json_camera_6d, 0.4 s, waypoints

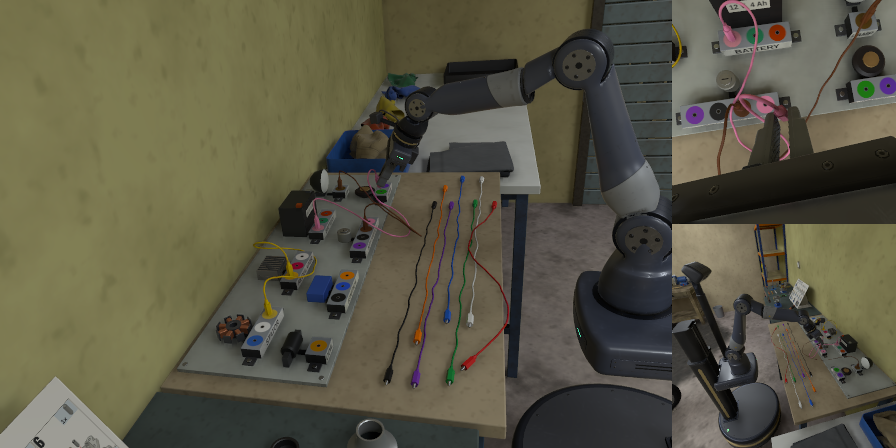R 115 -112 1367, -37 70 61, 12 -61 78, 12. Base. Camera 684, -11 -88 -46
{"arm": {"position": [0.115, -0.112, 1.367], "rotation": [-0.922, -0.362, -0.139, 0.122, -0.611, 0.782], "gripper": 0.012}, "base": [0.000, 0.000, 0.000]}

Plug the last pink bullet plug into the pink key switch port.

{"arm": {"position": [0.098, -0.065, 1.367], "rotation": [-0.803, -0.595, -0.041, 0.315, -0.481, 0.818], "gripper": 0.000}, "base": [0.000, 0.000, 0.000]}
